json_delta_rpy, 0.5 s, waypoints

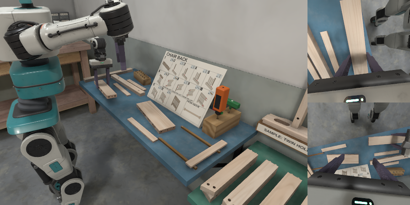R 408 -98 264, 5 1 -100, 17 99 2, 114. L 352 154 55, -6 -4 -100, -100 -6 7, 58. Base. Camera 126 -999 563, 40 78 -49, 89 -45 1

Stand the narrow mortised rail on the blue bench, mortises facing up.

{"right": {"position": {"x": -41.3, "y": 16.7, "z": -33.8}, "rotation": {"roll": 3.7, "pitch": -5.0, "yaw": -19.7}, "grip": 0.36}, "left": {"position": {"x": -3.7, "y": -45.6, "z": 24.0}, "rotation": {"roll": -10.6, "pitch": 16.7, "yaw": 6.0}, "grip": 0.37}}
